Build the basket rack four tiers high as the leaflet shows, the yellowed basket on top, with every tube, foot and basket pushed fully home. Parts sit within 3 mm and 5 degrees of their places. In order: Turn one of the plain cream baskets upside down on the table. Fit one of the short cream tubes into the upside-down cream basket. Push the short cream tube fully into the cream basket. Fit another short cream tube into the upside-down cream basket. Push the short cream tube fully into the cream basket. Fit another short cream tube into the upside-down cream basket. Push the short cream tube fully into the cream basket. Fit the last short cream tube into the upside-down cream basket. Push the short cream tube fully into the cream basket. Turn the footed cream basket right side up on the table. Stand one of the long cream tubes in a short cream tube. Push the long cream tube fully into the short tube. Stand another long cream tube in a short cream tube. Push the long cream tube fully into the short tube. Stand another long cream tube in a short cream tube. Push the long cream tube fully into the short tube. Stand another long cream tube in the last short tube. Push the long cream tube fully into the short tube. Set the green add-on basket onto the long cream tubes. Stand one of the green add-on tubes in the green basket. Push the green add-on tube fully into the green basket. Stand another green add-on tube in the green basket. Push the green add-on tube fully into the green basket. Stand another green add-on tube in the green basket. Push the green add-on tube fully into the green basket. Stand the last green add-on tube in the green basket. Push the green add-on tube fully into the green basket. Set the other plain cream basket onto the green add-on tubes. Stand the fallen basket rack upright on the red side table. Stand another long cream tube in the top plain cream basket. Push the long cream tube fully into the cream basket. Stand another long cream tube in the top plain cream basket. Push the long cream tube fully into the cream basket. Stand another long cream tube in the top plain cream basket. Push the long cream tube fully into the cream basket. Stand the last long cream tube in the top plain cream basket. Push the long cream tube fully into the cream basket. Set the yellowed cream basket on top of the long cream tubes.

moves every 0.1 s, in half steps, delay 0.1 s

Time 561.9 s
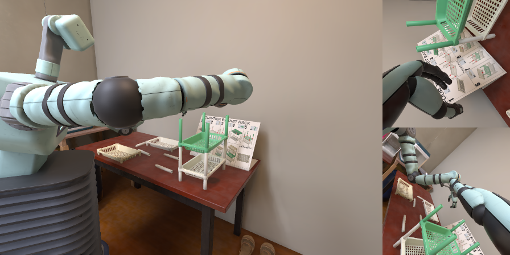C513 R502527409478587544461451578025t547587562i522620582m504629586e463506333 L480546535506572569403488521038t512486605i520436605m506436605e406560503

L471532544483472482500
L471534544483474482500
L471536544483474482500
L468536545483472482500
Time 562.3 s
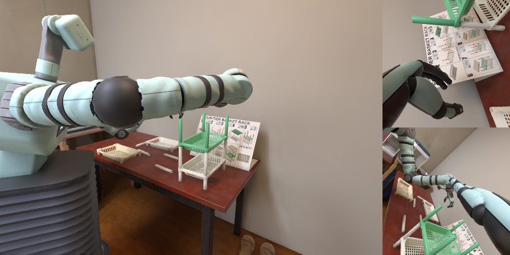C513 R502527409478587544461451578025t547587562i522620582m504629586e463506333 L475554544503580560400504501038t512486605i520436605m506436605e399567504

L466538545484472481500
L466538546485472479500
L463538547485472479500
L461540547487472479500
